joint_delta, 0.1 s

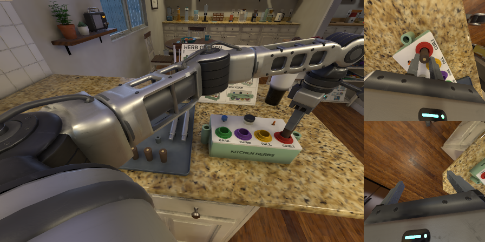R joints 152 56 -125 96 -57 106 -145, 380 -319 340, 0 0 -100, 0 100 0, 110. L joints 92 7 -83 49 87 -97 126, 574 62 149, 0 -1 -100, -100 9 0, 25. Torso joints 468. Base. Head 46 40. Camera 99 61 436, 53 55 -64, 72 -69 0

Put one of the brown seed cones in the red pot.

R501497501495502504498500 L491507466512517532505490 T497 B500500500
